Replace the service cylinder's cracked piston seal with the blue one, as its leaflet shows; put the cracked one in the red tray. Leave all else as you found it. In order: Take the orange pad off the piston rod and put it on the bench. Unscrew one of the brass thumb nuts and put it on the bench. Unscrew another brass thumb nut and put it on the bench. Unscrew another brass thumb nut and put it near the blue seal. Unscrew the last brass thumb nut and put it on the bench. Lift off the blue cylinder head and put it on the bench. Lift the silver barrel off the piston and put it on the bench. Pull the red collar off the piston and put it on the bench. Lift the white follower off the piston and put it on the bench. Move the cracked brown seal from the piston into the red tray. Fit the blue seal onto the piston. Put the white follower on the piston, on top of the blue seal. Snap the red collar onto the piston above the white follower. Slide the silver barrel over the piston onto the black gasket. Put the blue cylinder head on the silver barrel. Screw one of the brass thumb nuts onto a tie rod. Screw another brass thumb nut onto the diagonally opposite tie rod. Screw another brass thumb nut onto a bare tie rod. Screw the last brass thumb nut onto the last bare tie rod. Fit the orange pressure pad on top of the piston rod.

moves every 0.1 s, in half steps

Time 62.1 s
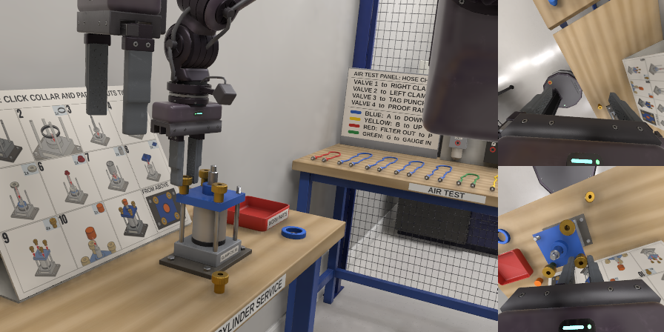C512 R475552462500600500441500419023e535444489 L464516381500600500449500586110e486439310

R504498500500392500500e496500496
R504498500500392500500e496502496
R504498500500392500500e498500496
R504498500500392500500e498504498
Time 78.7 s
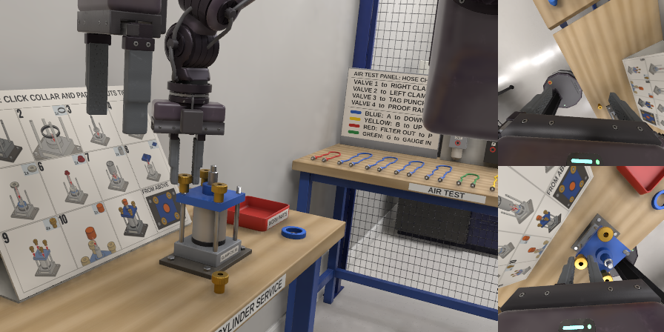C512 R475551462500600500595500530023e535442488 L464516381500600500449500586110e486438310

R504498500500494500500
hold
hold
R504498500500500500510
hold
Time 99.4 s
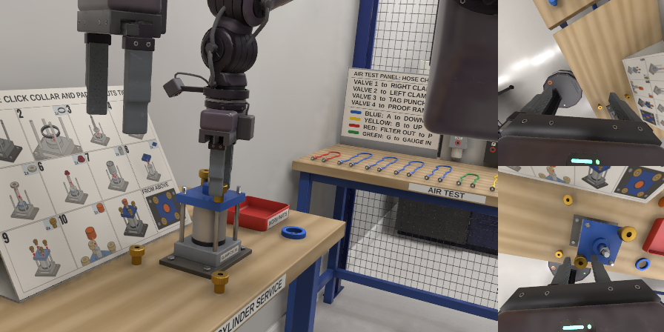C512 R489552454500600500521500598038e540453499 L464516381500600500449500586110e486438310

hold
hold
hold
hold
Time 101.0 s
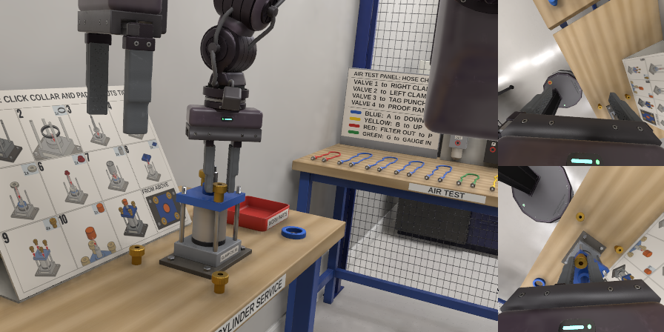C512 R489552454500600500405500469023e539438491 L464516381500600500449500586110e486438311

R504498500500392500500e498498496
R504498500500392500500e498502500
R504498500500392500500e498500498
R502498500500392500500e498502498
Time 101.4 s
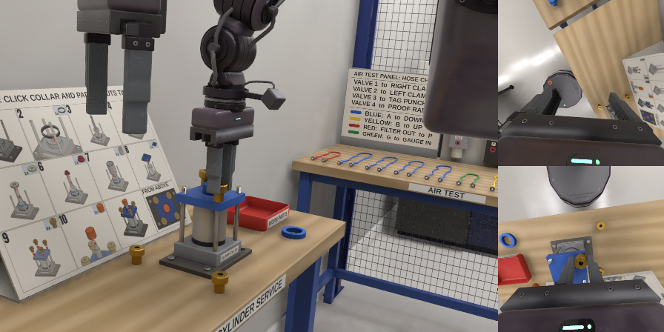C512 R489552454500600500459500409023e539438490 L464516381500600500449500586110e486438310

R502498500500392500500e498502498
R502498500500394500500e496500496
R504498500500392500500e498502500
R504498500500392500500
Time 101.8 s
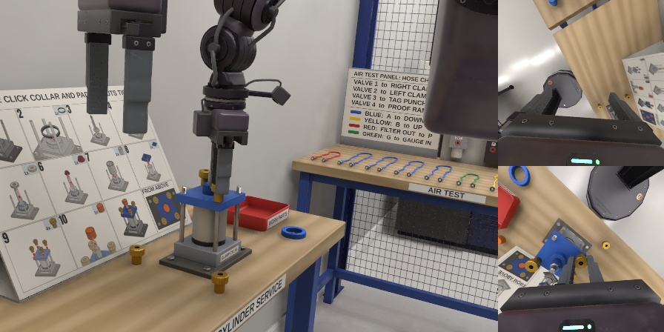C512 R489552454500600500539500408023e539438490 L464516381500600500449500586110e486438310

R504498500500392500500e498500498
R504498500500392500500e498506502
R504498500500394500500e498504500
R504498500500394500500e498506502
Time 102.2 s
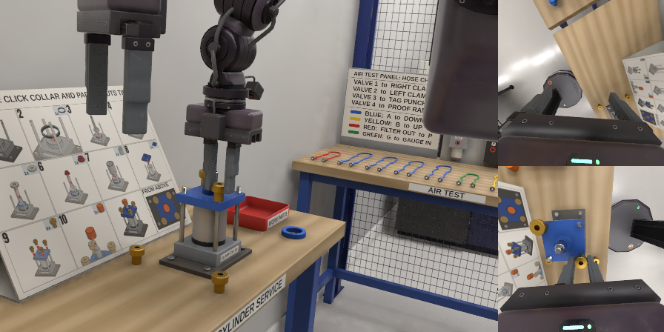C512 R489552454500600500590500457023e539437490 L464516381500600500449500586110e486438310

R502498500500400500500
R502498500500410500500e498502498
R504498500500436500500
R504498500500472500500
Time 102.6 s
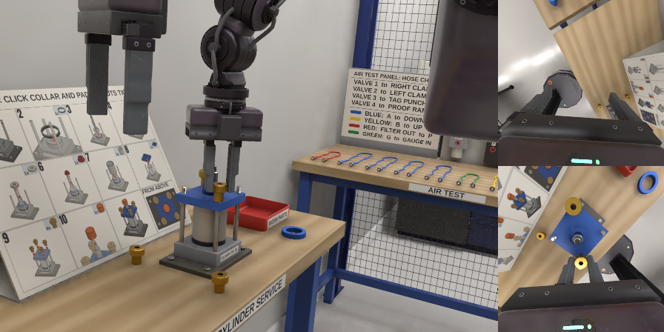C512 R489551454500600500595500530023e539437490 L464516381500600500449500586110e486439310

hold
hold
R504498500500500500510
hold
hold
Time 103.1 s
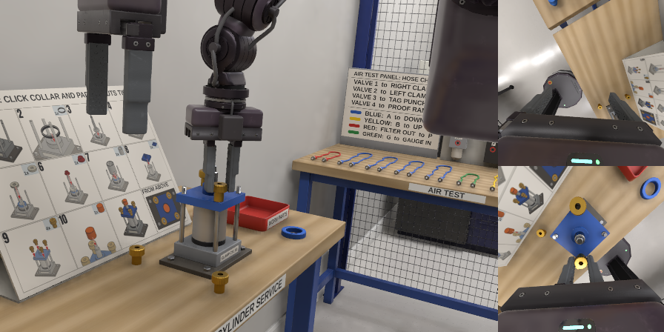C512 R489551454500600500594500533027e539437490 L464516381500600500449500586110e486439310

hold
R502498502
hold
R502500502500508500500
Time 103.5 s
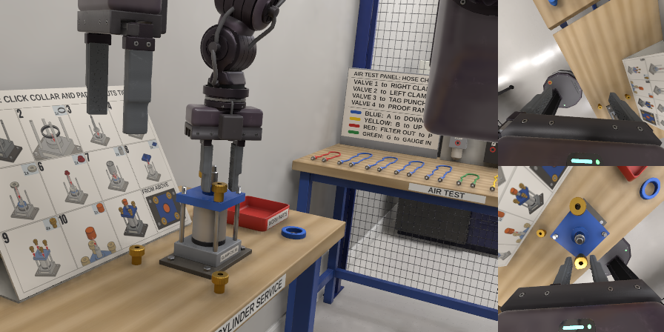C512 R489551454500600500595500532033e539437490 L464516381500600500449500586110e486439311

R502500500500546500500
R502498500500586502500
R504498500500604502500
R504500500500608500500
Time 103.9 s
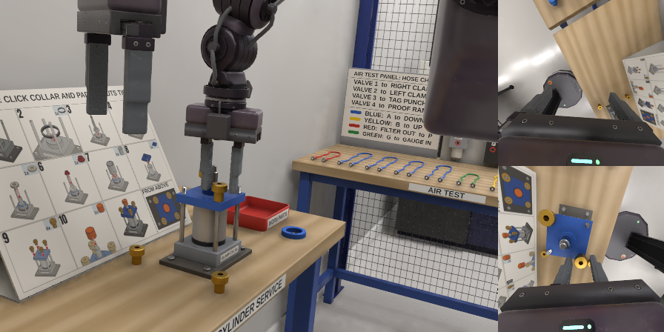C512 R489551454500600500595500469033e540441493 L464516381500600500449500586110e486439311

R502500500500608500500
R504498500500608500500
R504498500500608500500
R502500502500606502500
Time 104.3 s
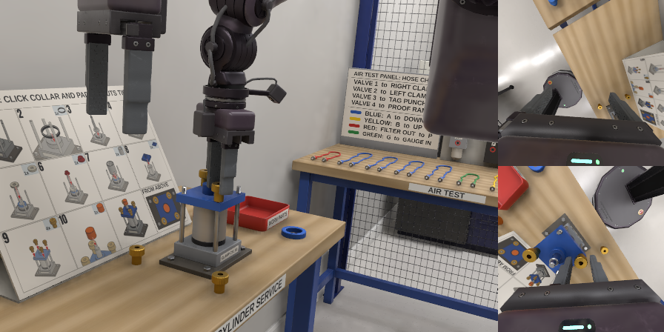C512 R489551454500600500541500409033e540449498 L464516381500600500449500586110e486439310

R502500502500606502500
R504500500500608500500e499524508
R504500500500608500500
R502498500500606500500e498512502
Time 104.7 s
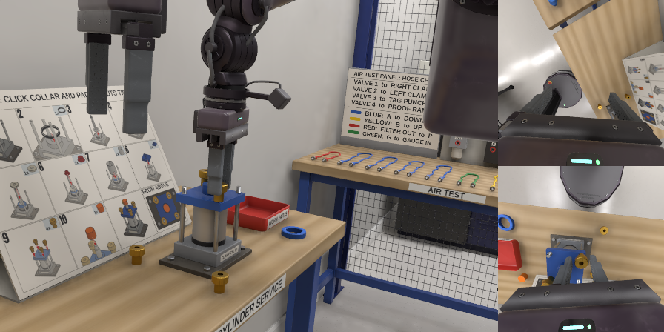C512 R489552454500600500461500408033e541454500 L464516381500600500449500586110e486439310

R504498500500606500500e498500498
R502498500500608500500e498498498
R502500500500608500500e498504500
R502500500500608500500e498498498
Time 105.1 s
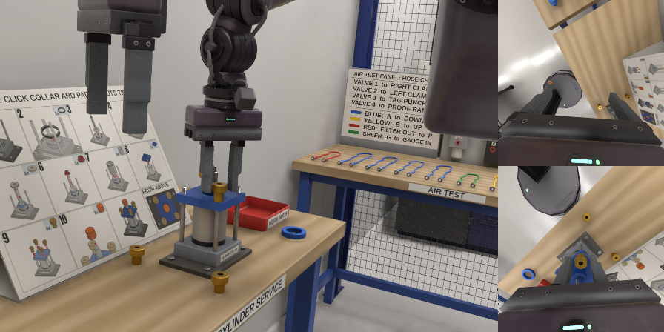C512 R489552454500600500406500466033e540455500 L464516381500600500449500586110e486438310

R504500500500608500500e498498498
R504498500500606500500e498506500
R504498500500606500500e498502498
R502500500500608500500e498500498
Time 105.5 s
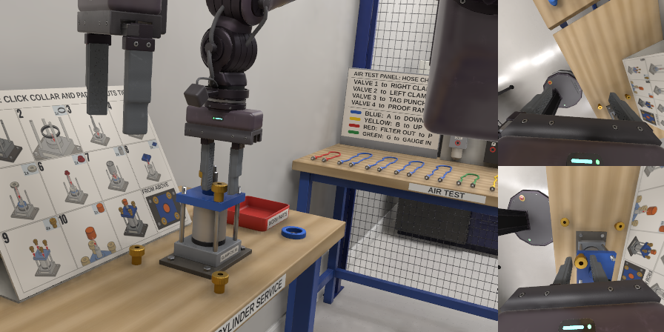C512 R489552454500600500411500546033e540455500 L464516381500600500449500586110e486439310

R502498500500608500500e498498498
R504498500500608500500e498506500
R504500500500608500500e498500498
R502500502500604500500
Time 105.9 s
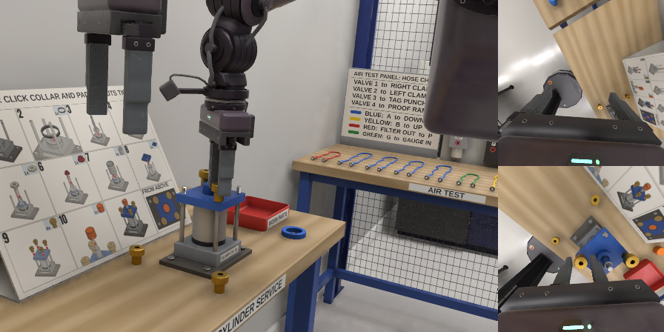C512 R489552454500600500474500596033e540455500 L464516381500600500449500586110e486439310

R502498500500594502500e500516504
R504498500500578502500
R504500502500546500500
hold
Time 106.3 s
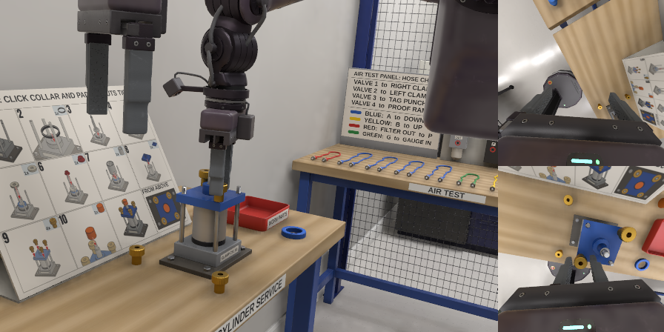C512 R489552454500600500521500598033e541458501 L464516381500600500449500586110e486438311

hold
hold
R504498500500500500467
hold
hold
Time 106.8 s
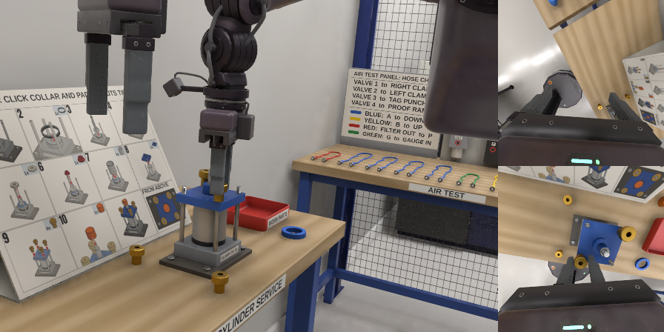C512 R489552454500600500521500598024e541458501 L464516381500600500449500586110e486438310

hold
hold
hold
R502498500500474500500
R502498500500432500500e497480492
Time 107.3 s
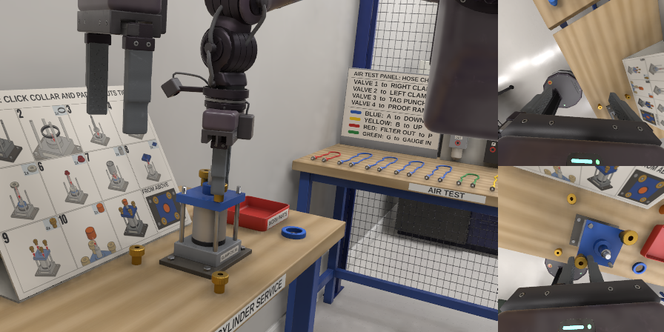C512 R489552454500600500505500600023e541457501 L464516381500600500449500586110e486438311

R502498500500402500500
R502498500500394500500
R502498500500392500500e497472488
R502498500500392500500
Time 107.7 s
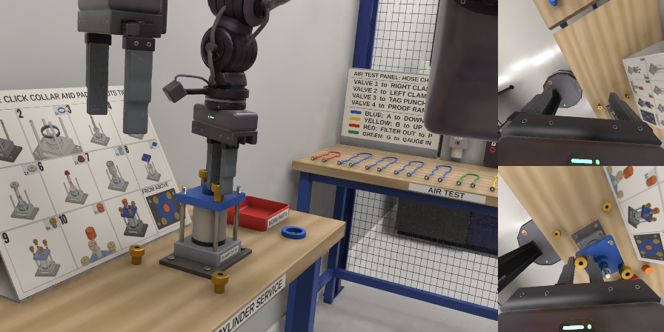C512 R489552454500600500431500573023e540451499 L464516381500600500449500586110e486439311

R502498500500392500500e497470486
R502498500500392500500
R502498500500394500500
R502498500500394500500e496474482
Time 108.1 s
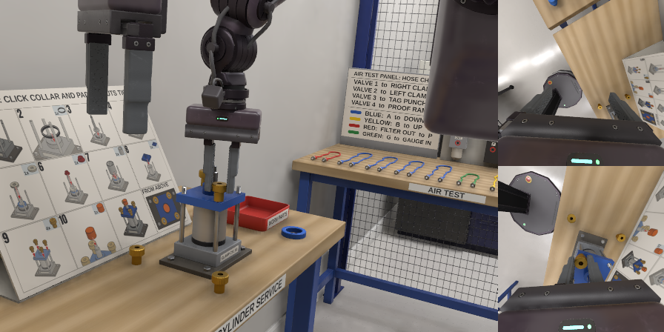C512 R489552454500600500400500499023e540445496 L464516381500600500449500586110e486438311

R504498500500392500500
R504498500500392500500e496470476
R504498500500392500500
R504498500500392500500e497486486
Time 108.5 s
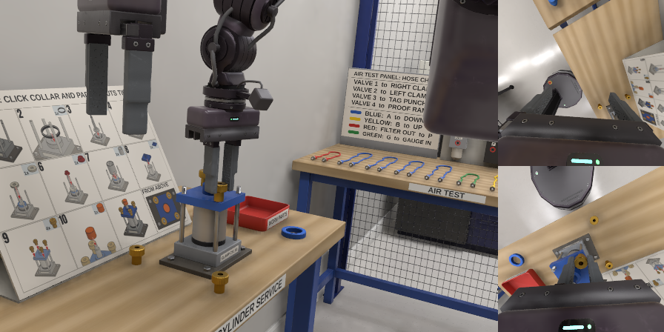C512 R489552454500600500426500433023e539439491 L464516381500600500449500586110e486439310

R504498500500392500500
R504498500500394500500e496500496
R504498500500394500500e498506502
R504498500500392500500e498500498
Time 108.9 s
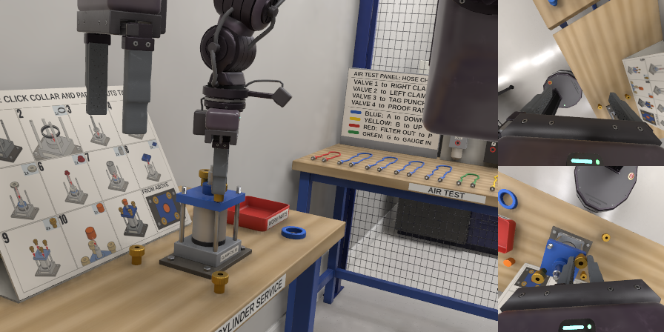C512 R489552454500600500509500400023e539438490 L464516381500600500449500586110e486438310

R504498500500392500500e498504500
R504498500500392500500
R504498500500392500500e498502500
R504498500500392500500e498506502
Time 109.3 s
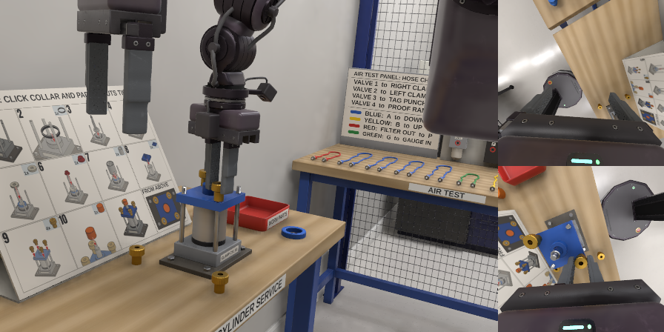C512 R489551454500600500580500439023e539437490 L464516380500600500449500586110e486438310

R504498502500394500500e498502500
R504498502500394500500e498506502
R504498502500400500500
R504498502500412500500e498502498
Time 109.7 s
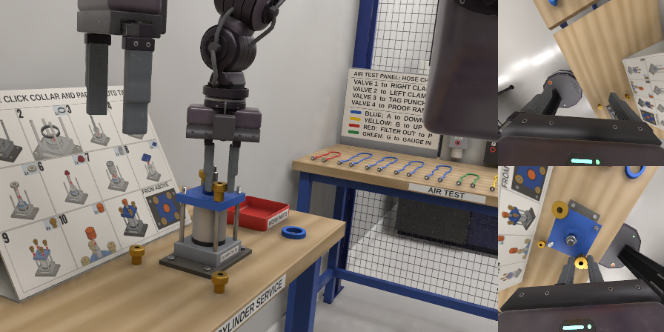C512 R489551454500600500599500513023e539437490 L464516380500600500449500586110e486438310

R502498502500438500500
R502498502500472500500
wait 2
R502498502500500500510
hold
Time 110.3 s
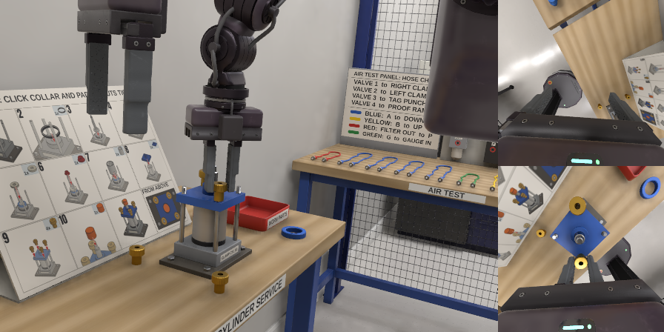C512 R489551454500600500595500533023e539437490 L464516380500600500449500586110e486439311

hold
hold
hold
hold
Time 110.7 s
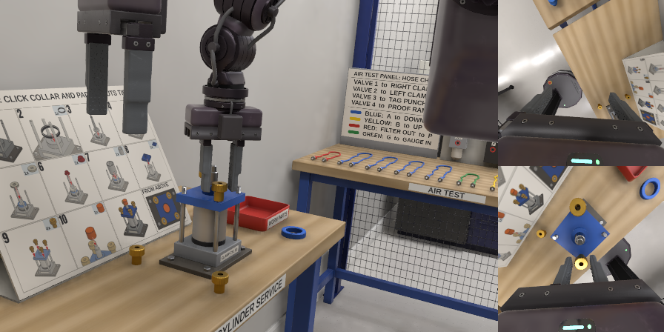C512 R489551454500600500595500533033e539437490 L464516381500600500449500586110e486439311

R504498498500508502500
R504500498500546502500
R504500500500586500500
R502500502500604500500
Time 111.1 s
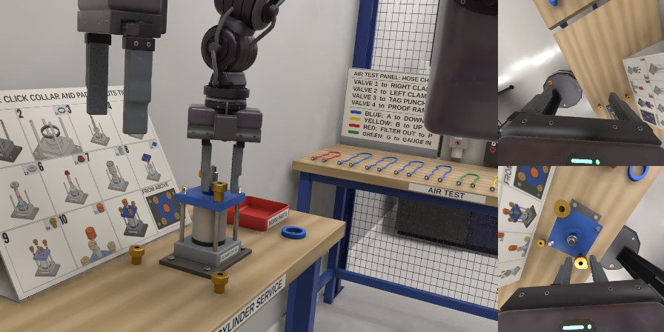C512 R489551454500600500600500499033e540440492 L464516380500600500449500586110e486439311

R502500502500606500500
R504498500500606500500
R504498500500608500500
R502500500500608502500
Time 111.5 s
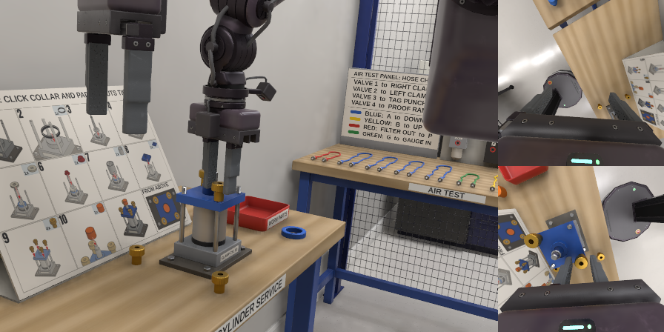C512 R489551454500600500567500426033e540447497 L464516381500600500449500586110e486439311

R502500500500608502500
R504498500500606500500
R504498500500606500500e499524508
R504500500500608500500
